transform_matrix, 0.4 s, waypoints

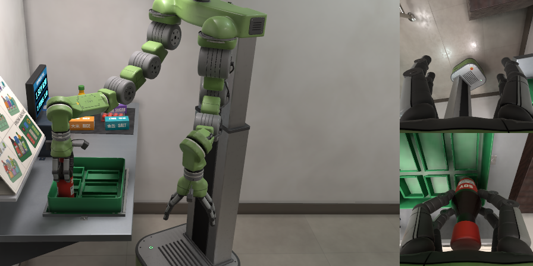R 609 90 126, 0 0 -100, 43 90 0, 38, tips 19 -27 145, 18 27 146, -18 26 146, -18 -26 145. L 323 488 125, 0 0 -100, 79 -62 0, 126, tips 18 74 147, 18 -74 147, -18 -74 147, -18 74 147. Base. Camera 938 1430 968, -50 -75 -44, -85 52 8
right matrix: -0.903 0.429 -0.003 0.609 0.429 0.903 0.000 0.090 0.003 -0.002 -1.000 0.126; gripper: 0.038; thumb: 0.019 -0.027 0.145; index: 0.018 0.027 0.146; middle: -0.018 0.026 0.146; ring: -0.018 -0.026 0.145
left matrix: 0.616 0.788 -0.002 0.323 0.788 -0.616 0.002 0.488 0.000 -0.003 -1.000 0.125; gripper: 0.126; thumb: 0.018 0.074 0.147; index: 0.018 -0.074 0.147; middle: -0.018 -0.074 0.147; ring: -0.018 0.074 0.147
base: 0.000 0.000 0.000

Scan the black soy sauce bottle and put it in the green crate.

right matrix: -0.903 0.429 0.000 0.608 0.429 0.903 0.001 0.090 0.001 0.001 -1.000 0.117; gripper: 0.023; thumb: 0.018 -0.010 0.140; index: 0.020 0.001 0.137; middle: -0.016 0.001 0.137; ring: -0.016 -0.001 0.136
left matrix: 0.616 0.788 -0.002 0.323 0.788 -0.616 0.004 0.488 0.002 -0.003 -1.000 0.125
